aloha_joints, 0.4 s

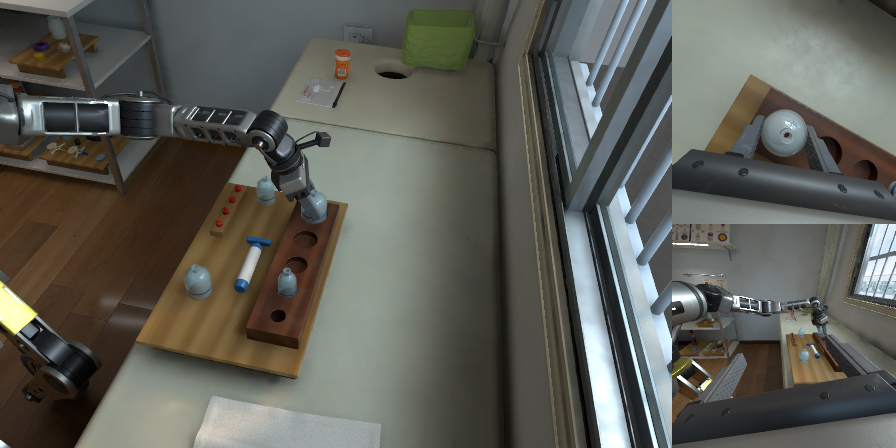R joints 42 26 -10 98 -61 87 -60, 423 -90 981, -17 98 -7, 95 18 25, 110. L joints 60 54 -42 61 -129 77 28, 582 529 770, 38 22 -90, 50 -86 0, 54. Torso joints 242. Base. Camera 942 -212 1510, -28 66 -69, 90 43 5
[1.041, 0.935, -0.729, 1.067, -2.247, 1.351, 0.488, 0.49, 0.733, 0.447, -0.174, 1.708, -1.070, 1.526, -1.054, 1.00, 0.242, 0.000, 0.000, 0.000]

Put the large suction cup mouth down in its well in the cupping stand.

[1.025, 0.932, -0.731, 1.058, -2.245, 1.331, 0.488, 0.40, 0.733, 0.447, -0.174, 1.708, -1.070, 1.526, -1.054, 1.00, 0.242, 0.000, 0.000, 0.000]
